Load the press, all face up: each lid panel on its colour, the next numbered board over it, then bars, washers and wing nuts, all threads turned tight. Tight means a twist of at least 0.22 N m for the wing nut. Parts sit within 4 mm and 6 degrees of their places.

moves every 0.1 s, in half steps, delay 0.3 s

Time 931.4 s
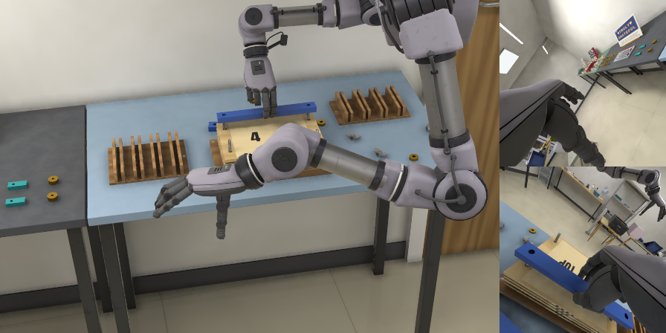C535 R504781705502600497516497401022t515530624i522567625m505567625r488543556l472540550e574716722 L468734538459589478591536478096t515512623i526395624m505394625r484394622l460398603e587721539

R500504500
R500510500501500502500
R500518500
R500522500501498502500
R500522500
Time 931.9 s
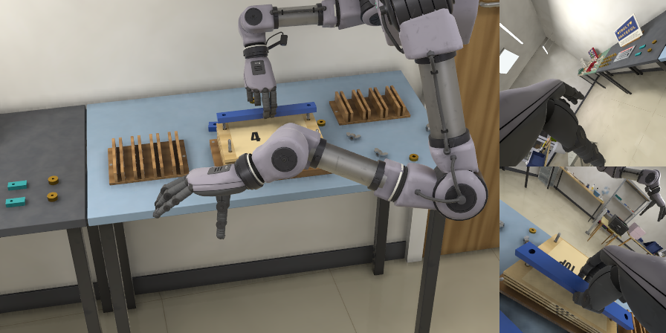C535 R504781705502600497516497401022t515530624i522567625m505567625r488543556l472540550e574716721 L468734538459589478591536478096t515512623i526395624m505394625r484394622l460398603e587721539

R500520500t503524492i499486496m500487495
R498512501t501508498i500495499m500496499
Rt500499500i500501500m500501500
R500500500
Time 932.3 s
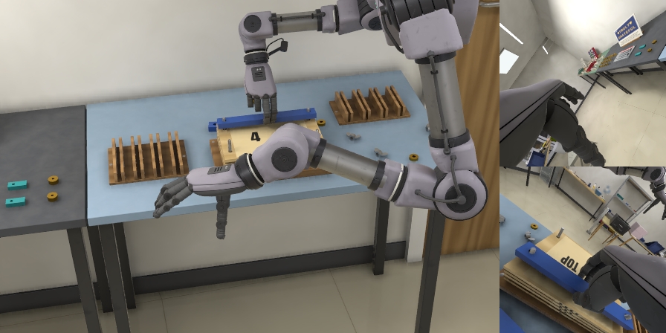C535 R504786705501600498517498402022t515530624i522567625m505567625r488543556l472540550e573718718 L468734538459589478591536478096t515512623i526395624m505394625r484394622l460398603e587721539

Rt500500499i500501500m500501500
R500498500i500501500m500501500
R500494500t500498500i500503500m500503500
R500484500t500492500i501506500m500506500r500499503l500499503
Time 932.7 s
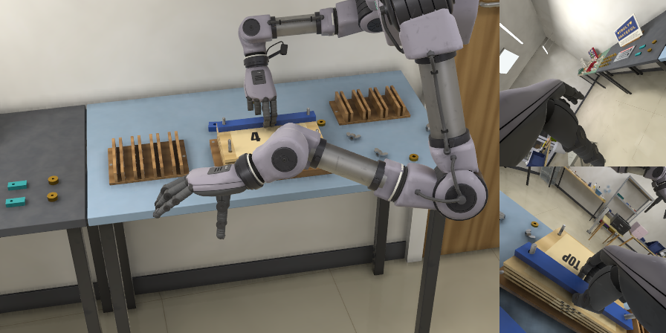C535 R504788705501600498517498402026t515527624i522568626m505568625r488543556l472540550e572718717 L468734538459589478591536478096t515512623i526395624m505394625r484394622l460398603e587721539

R500476500t500490501i501506500m500506500r500499505l500499504
R500474500t500494500i500503500m500503500r500499505l500499504
R500476500r500499505l500499505
R502486499r500499505l500499504
